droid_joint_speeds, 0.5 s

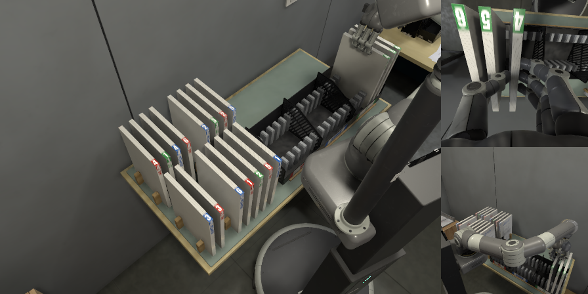R joints 82 74 86 82 -105 107 -142, 545 -391 317, -1 4 -100, -31 95 4, 10, tips 0 -17 175, 30 16 177, 0 16 178, -30 16 178. Torso joints 977. Base. Camera -269 612 1261, 53 -23 -82, -42 -91 -2

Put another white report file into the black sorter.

[-0.01, 0.01, -0.01, -0.01, 0.00, -0.01, 0.00, 0.89, 0.000, -0.044, 0.017, 0.000, 0.030, 0.010, 0.000, 0.030, 0.010, 0.000, 0.030, 0.010, 0.000, 0.000, 0.000, 0.000]
